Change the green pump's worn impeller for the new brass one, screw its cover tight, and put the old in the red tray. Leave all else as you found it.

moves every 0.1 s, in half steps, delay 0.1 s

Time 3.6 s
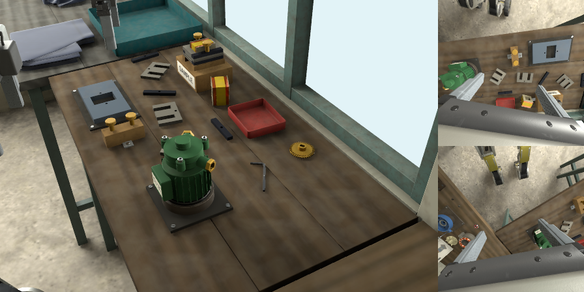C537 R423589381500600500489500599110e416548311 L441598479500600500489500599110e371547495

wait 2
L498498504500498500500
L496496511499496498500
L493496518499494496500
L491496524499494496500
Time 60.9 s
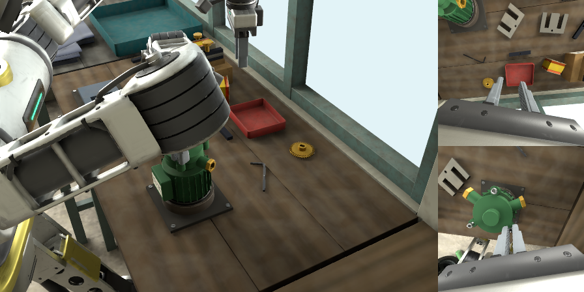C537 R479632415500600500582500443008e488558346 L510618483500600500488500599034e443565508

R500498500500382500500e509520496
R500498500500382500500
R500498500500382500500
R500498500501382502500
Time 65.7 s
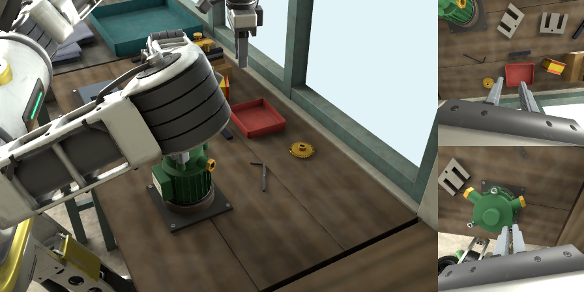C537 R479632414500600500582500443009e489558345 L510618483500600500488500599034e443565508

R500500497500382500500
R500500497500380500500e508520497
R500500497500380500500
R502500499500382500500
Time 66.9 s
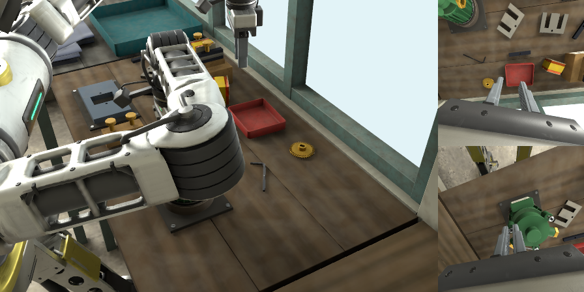C537 R478632414500600500454500589009e493572344 L510618483500600500488500599034e443565508

R502498499499382498500
R502498499500382497500
R502498499500388500500
R502498499500430500500
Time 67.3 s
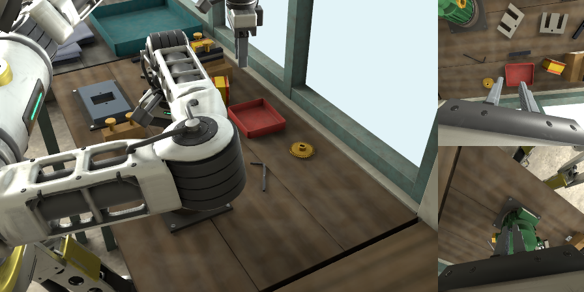C537 R479632414500600500402500521009e494576344 L510618483500600500488500599034e443565508

R502500499500474500500
hold
hold
R502500499499552498510e498488501
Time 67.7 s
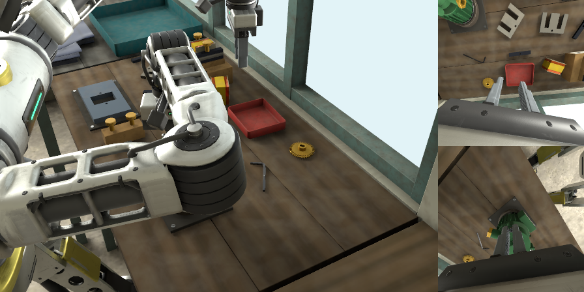C537 R479632414500600500400500499009e494577343 L510618483500600500488500599034e443565508

R502500499499600498506
R500500500500618500500
R498500501501620502500
R500500500500620500500e496478501
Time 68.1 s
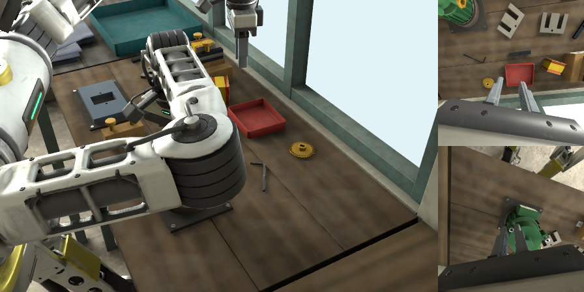C537 R479632414500600500423500563015e494575344 L510618483500600500488500599034e443565508

R500500500500620500500
R498500501500618500500
R500500500500618500500
R500500500500618500500
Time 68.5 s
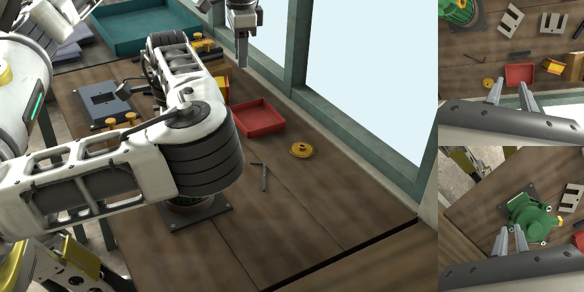C537 R479632414500600500501500600015e493571344 L510618483500600500488500599034e443565508

R500500500500618500500
R500500500500620500500e494476499
R500500500500620500500
R500500500500618500500
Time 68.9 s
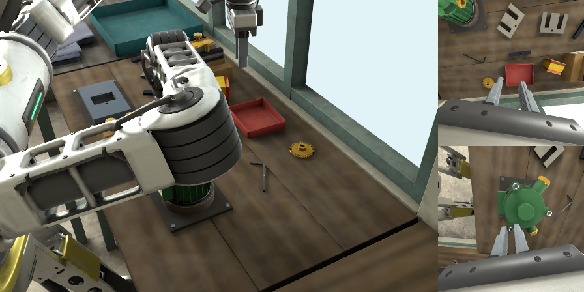C537 R479632414500600500578500562015e492567344 L510618483500600500488500599034e443565508

R500500500500618500500
R500500500502618499500
R500500500500618500500e490472503
R500500500500620500500
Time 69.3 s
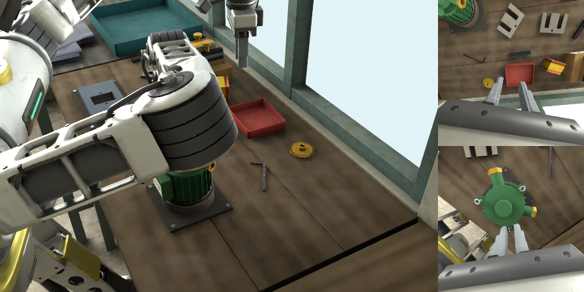C537 R479632414500600500598500479015e490563344 L510618483500600500488500599034e443565508

R498500501500620500500
R497500500500618500500
R500500500500618500500
R500500500500618500500e483466508
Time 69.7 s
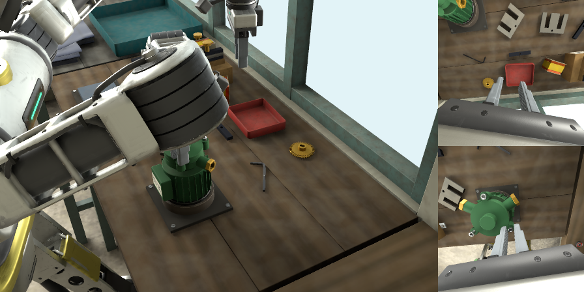C537 R478632414500600500546500411015e488557346 L510618483500600500488500599034e443565508

R502500499500602500485
R500500500500520500500
R499500498500432500500
R499500498500390500500
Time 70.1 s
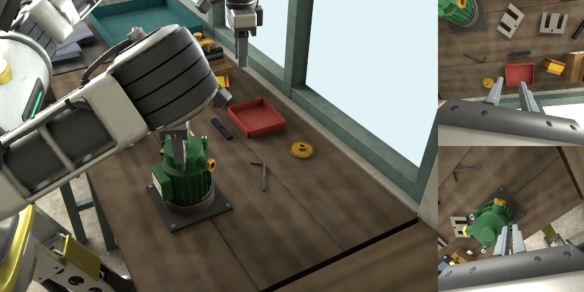C537 R479632414500600500508500400008e485552347 L510618483500600500488500599034e443564508

R499500498500382500500
R500500497500380500500
R500500497500380500500
R500500497499382498500
